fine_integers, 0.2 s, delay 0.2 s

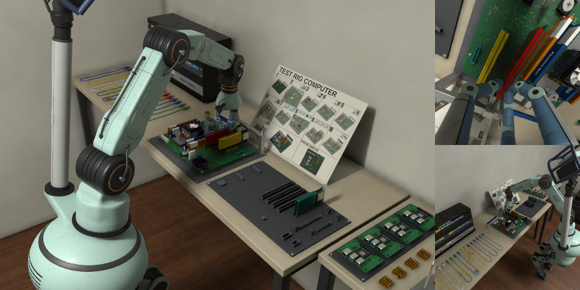R 501 155 80, -2 0 -100, 1 100 0, 4, tips 0 -16 145, 4 5 145, -6 6 142. Base. Camera -385 -991 891, 50 69 -52, 81 -59 0
50064,15529,7977,-88,-31172,-31,430,0,-1585,14508,384,521,14495,-574,576,14212,0,0,0

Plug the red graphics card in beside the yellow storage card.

50040,15520,6674,-88,-31165,-28,3673,-100,1620,12213,-2718,-2181,10796,2387,-1392,11125,19,-2,-1
